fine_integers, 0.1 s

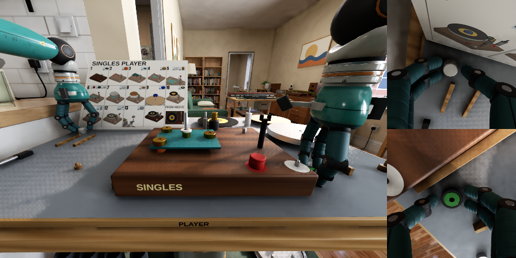R 396 -227 29, 0 1 -100, 87 -49 -1, 36, tips 0 -27 145, 12 26 147, -12 26 147. L 632 398 36, 0 -1 -100, 25 -97 1, 27, tips 0 22 145, 12 -21 146, -12 -22 146. Base. Head 0 19. Camera 192 0 177, 95 0 -32, 0 -100 0
39581,-22692,2914,-27082,-15762,-40,3644,0,-2741,14550,1152,2583,14684,-1151,2645,14676,63166,39796,3638,31078,3961,-6,2664,0,2242,14535,1151,-2108,14616,-1152,-2157,14627,0,0,0,-14,3288

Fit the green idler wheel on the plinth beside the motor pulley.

39580,-22690,2714,-27069,-15756,-38,3681,0,-2752,14547,1151,2609,14687,-1151,2679,14692,63177,39805,3645,31095,3826,-6,1784,0,1742,14535,1152,-1708,14616,-1151,-1757,14627,1,-3,0,-23,3288
